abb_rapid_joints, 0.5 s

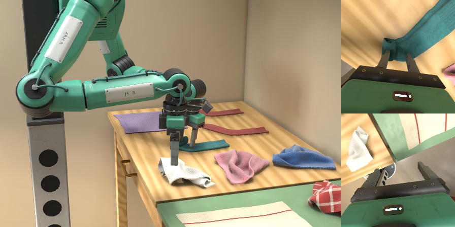R joints -40 26 26 128 36 -96 13, 223 -458 309, -2 1 -100, -25 -97 0, 110. L joints 16 2 -56 82 15 -98 90, 394 -25 175, -9 12 -99, 57 -81 -15, 47. Torso joints 886. Base. Camera -136 -1748 846, 25 92 -30, 97 -26 0
T_ROB_R: MoveAbsJ [-39.7,26.0,25.6,128.2,35.9,-96.4,12.7], vmax, fine, tool0;
T_ROB_R: g_MoveTo 110.0;
T_ROB_L: MoveAbsJ [16.1,2.4,-55.9,82.1,15.1,-97.8,89.7], vmax, fine, tool0;
T_ROB_L: g_MoveTo 47.1;
Set_torso [885.7];
Set_base [0.0,0.0,0.0];

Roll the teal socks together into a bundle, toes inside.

T_ROB_L: MoveAbsJ [14.1,5.3,-54.6,89.9,15.0,-95.1,89.7], vmax, fine, tool0;
T_ROB_L: g_MoveTo 59.5;
Set_base [0.1,0.0,0.0];
